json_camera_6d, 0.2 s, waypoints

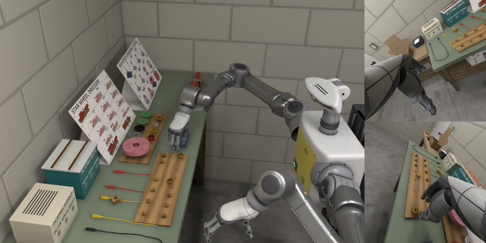R -9 106 1716, 0 84 54, -56 45 -70, 33, tips 14 26 134, 26 75 136, 7 75 136, -11 43 72. L 138 329 1130, 1 84 54, 100 -1 1, 104, tips 9 10 133, 25 -112 135, 7 -113 135, -11 -113 131. Base. Camera 1083, 0 -85 -53
{"right": {"position": [-0.009, 0.106, 1.716], "rotation": [0.826, 0.303, -0.475, -0.564, 0.446, -0.695], "gripper": 0.033, "thumb": [0.014, 0.026, 0.134], "index": [0.026, 0.075, 0.136], "middle": [0.007, 0.075, 0.136], "ring": [-0.011, 0.043, 0.072]}, "left": {"position": [0.138, 0.329, 1.130], "rotation": [-0.018, -0.535, 0.845, 1.000, -0.014, 0.012], "gripper": 0.104, "thumb": [0.009, 0.010, 0.133], "index": [0.025, -0.112, 0.135], "middle": [0.007, -0.113, 0.135], "ring": [-0.011, -0.113, 0.131]}, "base": [0.000, 0.000, 0.000]}

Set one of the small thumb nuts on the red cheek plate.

{"right": {"position": [-0.010, 0.106, 1.717], "rotation": [0.826, 0.303, -0.476, -0.564, 0.446, -0.695], "gripper": 0.033, "thumb": [0.014, 0.026, 0.134], "index": [0.026, 0.075, 0.136], "middle": [0.007, 0.075, 0.136], "ring": [-0.011, 0.043, 0.071]}, "left": {"position": [0.138, 0.328, 1.131], "rotation": [-0.017, -0.534, 0.845, 1.000, -0.013, 0.012], "gripper": 0.104, "thumb": [0.009, 0.010, 0.133], "index": [0.025, -0.112, 0.135], "middle": [0.007, -0.113, 0.135], "ring": [-0.011, -0.113, 0.131]}, "base": [0.000, 0.000, 0.000]}
